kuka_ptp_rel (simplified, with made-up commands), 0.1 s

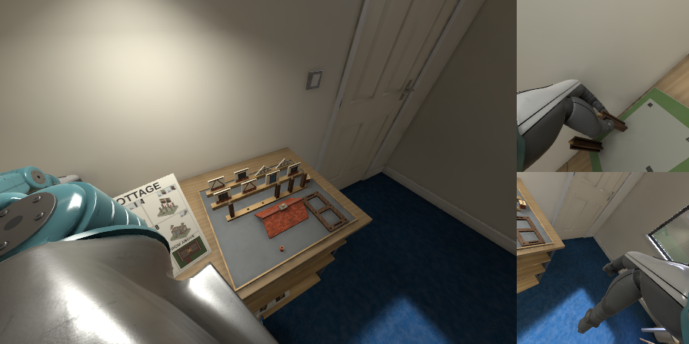R joints 76 52 -58 134 -123 100 -111, 429 -200 308, 0 0 -100, 100 0 0, 96, tips 15 -12 123, 21 106 124, 4 106 125. L joints 107 132 -121 60 96 -28 -3, -20 832 104, 1 4 -100, -36 -93 -4, 4, tips 16 -33 124, 16 -59 125, 7 -45 63. Torso joints 374. Base. Head 43 41. Camera 108 57 618, 55 51 -66, 68 -73 0

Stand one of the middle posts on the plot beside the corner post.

L: PTP_REL {A1 -0.05, A2 0.02, A3 0.02, A4 0.06, A5 -0.03, A6 0.02, A7 0.06}
L: GRIP(0.0)
L: SET_thumb({thumb_x -0.7, thumb_y 12.0, thumb_z 3.1})
L: SET_index({index_x -1.6, index_y -9.9, index_z 3.5})
